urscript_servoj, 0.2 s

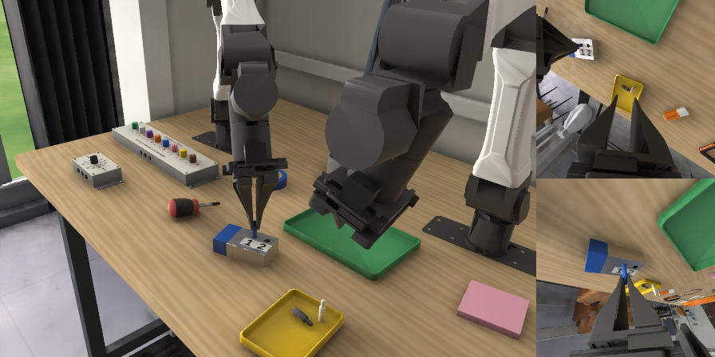R joints 50 19 101 32 89 1, 330 32 54, 30 39 -87, -77 64 2, 7. L joints 4 9 94 71 70 11, 351 214 133, 7 -35 -93, -8 93 -35, 26. Camera 783 451 445, -67 -58 -46, -66 75 2
servoj([0.8803, 0.3239, 1.7561, 0.5516, 1.5538, 0.0149]) # right
rq_move(232) # right
servoj([0.0706, 0.1610, 1.6405, 1.2343, 1.2229, 0.1850]) # left
rq_move(168) # left

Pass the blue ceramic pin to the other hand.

servoj([0.8848, 0.2678, 1.8625, 0.4334, 1.5636, 0.0149]) # right
rq_move(255) # right
